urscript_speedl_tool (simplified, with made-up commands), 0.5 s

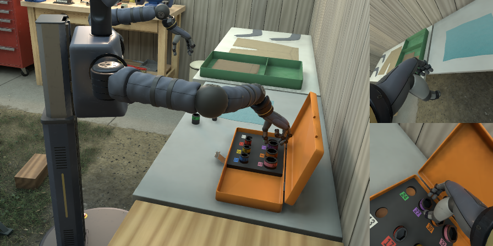R 366 671 1258, 0 100 2, 100 0 8, 40, tips 15 19 124, 24 75 125, 6 74 125, -10 41 61, -21 39 55. L 15 521 1862, 0 100 0, -97 0 -24, 60, tips 15 -9 124, 21 -84 126, 4 -85 125, -12 -85 122, -28 -87 109. Base. Camera 726, 2 44 90, 100 -5 0

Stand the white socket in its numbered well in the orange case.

right: speedl(in_tool([0.134, -0.081, -0.053, 0.00, 0.00, 0.00]), a=5)
right: rq_move(198)
right: set_thumb([0.001, 0.015, -0.002])
right: set_index([-0.002, -0.008, -0.001])
right: set_middle([0.000, -0.008, -0.001])
right: set_ring([0.000, 0.000, -0.001])
right: set_little([0.000, 0.001, 0.000])
left: speedl(in_tool([0.000, 0.000, 0.000, 0.00, 0.00, 0.00]), a=5)
left: rq_move(95)
left: set_thumb([0.000, 0.000, 0.000])
left: set_index([0.000, 0.000, 0.000])
left: set_middle([0.000, 0.000, 0.000])
left: set_ring([0.000, 0.000, 0.000])
left: set_little([0.000, 0.000, 0.000])
set_base([0.000, 0.000, 0.000])
